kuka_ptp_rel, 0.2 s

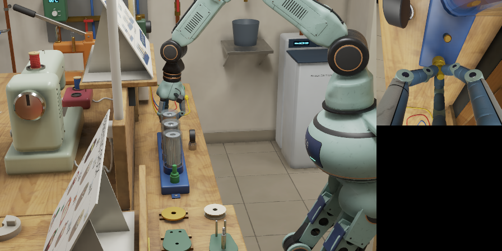R joints 19 39 96 5 33 -7, 514 -179 45, 9 -3 -100, 96 -25 10, 6, tips 0 -10 145, 11 6 146, -10 5 145. Torso joints 290. Base. Camera 603 1614 747, -8 -92 -37, -100 9 -2

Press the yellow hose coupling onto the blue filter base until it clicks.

PTP_REL {A1 -0.03, A2 -0.17, A3 0.20, A4 -0.04, A5 -0.01, A6 0.06}
GRIP(22.8)
